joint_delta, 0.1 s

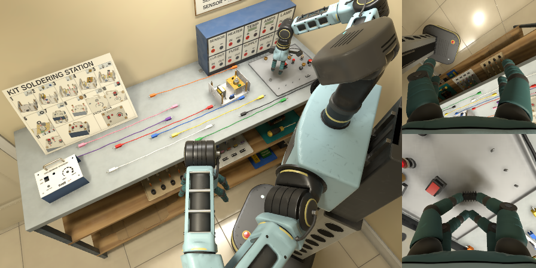R joints 26 111 -58 110 100 -55 -99, 307 -522 39, 0 0 -100, -18 98 0, 18, tips 19 -16 130, 19 18 131, -19 5 130, -19 -5 130. L joints 144 78 -125 143 -69 93 83, 298 243 216, 0 1 -100, 94 35 1, 112, tips 19 66 131, 19 -66 131, -19 -66 131, -19 66 131. Torso joints 665. Base. Camera 137 479 963, 29 -46 -84, -88 -47 -5

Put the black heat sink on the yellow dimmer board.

R525534556523537428529485t500516493i500475489m500479488r500521488
